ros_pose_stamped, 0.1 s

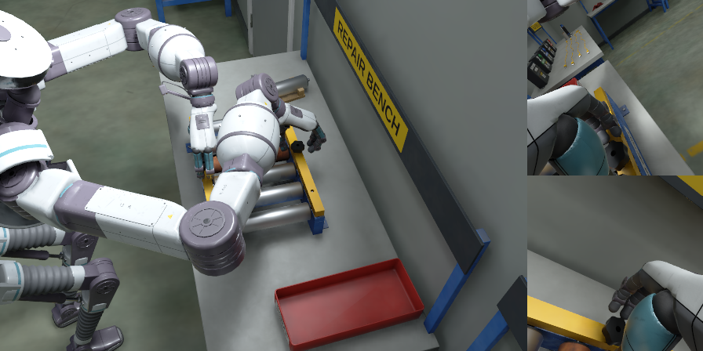R 786 -302 134, 0 0 -100, 88 -47 0, 56, tips 21 19 153, 34 96 155, 9 96 154. L 524 -221 134, 0 0 -100, 34 94 -1, 56, tips 22 -20 153, 34 -96 155, 9 -97 155. Base. Camera 178 -1118 1224, 33 55 -77, 85 -52 -1
right_pose: {position: {x: 0.7856, y: -0.3018, z: 0.1344}, orientation: {x: -0.858, y: -0.513, z: 0.000, w: 0.002}}
right_gripper: {position: 0.0564}
right_thumb: {thumb_x: 0.0208, thumb_y: 0.0192, thumb_z: 0.1529}
right_index: {index_x: 0.0338, index_y: 0.0959, index_z: 0.1546}
right_middle: {middle_x: 0.0094, middle_y: 0.0962, middle_z: 0.1543}
left_pose: {position: {x: 0.5240, y: -0.2205, z: 0.1343}, orientation: {x: -0.175, y: -0.985, z: 0.002, w: 0.001}}
left_gripper: {position: 0.0564}
left_thumb: {thumb_x: 0.0217, thumb_y: -0.0195, thumb_z: 0.1533}
left_index: {index_x: 0.0339, index_y: -0.0959, index_z: 0.1546}
left_middle: {middle_x: 0.0090, middle_y: -0.0966, middle_z: 0.1546}
base: {forward: 0.0000, left: 0.0000, turn_left: 0.000}

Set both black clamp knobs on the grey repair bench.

right_pose: {position: {x: 0.7857, y: -0.3013, z: 0.1342}, orientation: {x: -0.858, y: -0.513, z: 0.000, w: 0.002}}
right_gripper: {position: 0.0547}
right_thumb: {thumb_x: 0.0210, thumb_y: 0.0209, thumb_z: 0.1529}
right_index: {index_x: 0.0338, index_y: 0.0944, index_z: 0.1546}
right_middle: {middle_x: 0.0094, middle_y: 0.0948, middle_z: 0.1543}
left_pose: {position: {x: 0.5240, y: -0.2204, z: 0.1347}, orientation: {x: -0.175, y: -0.985, z: 0.002, w: 0.001}}
left_gripper: {position: 0.0546}
left_thumb: {thumb_x: 0.0216, thumb_y: -0.0212, thumb_z: 0.1533}
left_index: {index_x: 0.0338, index_y: -0.0945, index_z: 0.1546}
left_middle: {middle_x: 0.0090, middle_y: -0.0952, middle_z: 0.1546}
